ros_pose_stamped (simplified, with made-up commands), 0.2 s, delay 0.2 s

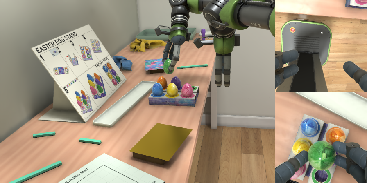R 415 -174 128, 28 14 -95, 45 -89 0, 34, tips 0 -26 145, 12 25 146, -12 25 146. L 208 -26 143, 1 -14 -99, 2 -99 14, 65, tips 0 41 141, 12 -40 142, -12 -41 142. Base. Camera 141 859 462, 34 -86 -37, -94 -33 -9
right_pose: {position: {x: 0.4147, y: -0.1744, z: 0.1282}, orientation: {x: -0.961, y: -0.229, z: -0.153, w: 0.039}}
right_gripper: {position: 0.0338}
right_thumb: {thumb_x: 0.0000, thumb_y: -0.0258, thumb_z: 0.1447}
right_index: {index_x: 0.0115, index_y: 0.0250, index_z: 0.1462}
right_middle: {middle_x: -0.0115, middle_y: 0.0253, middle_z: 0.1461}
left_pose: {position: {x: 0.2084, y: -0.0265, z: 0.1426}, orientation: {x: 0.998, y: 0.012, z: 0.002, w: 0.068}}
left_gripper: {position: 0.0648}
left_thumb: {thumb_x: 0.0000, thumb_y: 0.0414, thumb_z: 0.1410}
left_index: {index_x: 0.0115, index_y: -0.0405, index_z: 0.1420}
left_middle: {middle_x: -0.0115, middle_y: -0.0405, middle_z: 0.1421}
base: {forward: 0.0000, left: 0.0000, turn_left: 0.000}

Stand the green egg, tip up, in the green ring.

right_pose: {position: {x: 0.3417, y: -0.1978, z: 0.1127}, orientation: {x: -0.956, y: -0.248, z: -0.152, w: 0.042}}
right_gripper: {position: 0.0191}
right_thumb: {thumb_x: 0.0000, thumb_y: -0.0189, thumb_z: 0.1428}
right_index: {index_x: 0.0115, index_y: 0.0195, index_z: 0.1449}
right_middle: {middle_x: -0.0115, middle_y: 0.0192, middle_z: 0.1449}
left_pose: {position: {x: 0.2079, y: -0.0264, z: 0.1427}, orientation: {x: 0.998, y: 0.012, z: 0.002, w: 0.068}}
left_gripper: {position: 0.0647}
left_thumb: {thumb_x: 0.0000, thumb_y: 0.0413, thumb_z: 0.1411}
left_index: {index_x: 0.0115, index_y: -0.0403, index_z: 0.1419}
left_middle: {middle_x: -0.0115, middle_y: -0.0402, middle_z: 0.1414}
base: {forward: 0.0001, left: 0.0000, turn_left: 0.000}
